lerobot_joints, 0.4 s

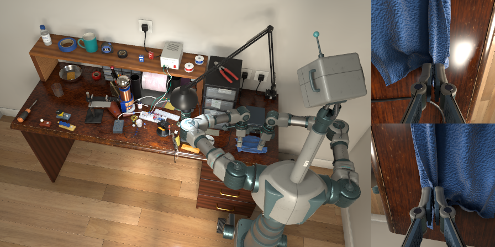R joints 98 7 -102 89 104 -75 -12, 427 79 35, -21 9 -97, 98 1 -21, 2. L joints 87 50 -89 111 95 -88 -29, 425 196 35, -21 -9 -97, -98 0 21, 2. Torso joints 254. Base. Camera -686 367 1560, 62 8 -78, 17 -98 3
{"right_j1.pos": 97.8, "right_j2.pos": 7.0, "right_j3.pos": -102.2, "right_j4.pos": 88.5, "right_j5.pos": 103.6, "right_j6.pos": -74.7, "right_j7.pos": -11.7, "right_grip.pos": 2, "left_j1.pos": 86.9, "left_j2.pos": 50.0, "left_j3.pos": -88.7, "left_j4.pos": 110.6, "left_j5.pos": 94.5, "left_j6.pos": -87.5, "left_j7.pos": -29.2, "left_grip.pos": 2, "t1.pos": 253.5, "forward.pos": 0.0, "left.pos": 0.0, "turn_left.pos": 0.0}

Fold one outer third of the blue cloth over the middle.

{"right_j1.pos": 97.3, "right_j2.pos": 6.5, "right_j3.pos": -101.7, "right_j4.pos": 85.4, "right_j5.pos": 103.9, "right_j6.pos": -75.7, "right_j7.pos": -14.1, "right_grip.pos": 17, "left_j1.pos": 86.9, "left_j2.pos": 49.0, "left_j3.pos": -88.4, "left_j4.pos": 108.2, "left_j5.pos": 94.8, "left_j6.pos": -87.9, "left_j7.pos": -30.5, "left_grip.pos": 17, "t1.pos": 253.5, "forward.pos": -0.1, "left.pos": 0.2, "turn_left.pos": 0.0}
